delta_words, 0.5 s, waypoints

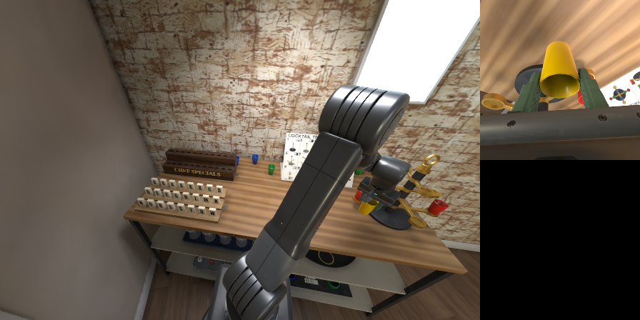R 541 534 440, 27 94 20, -58 0 81, 46. Base. Head 9 36. Camera 1487, 0 58 81, 100 0 0

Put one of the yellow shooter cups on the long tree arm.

R right 138 up 30 near 42 ccw 12 close 5 B500500500
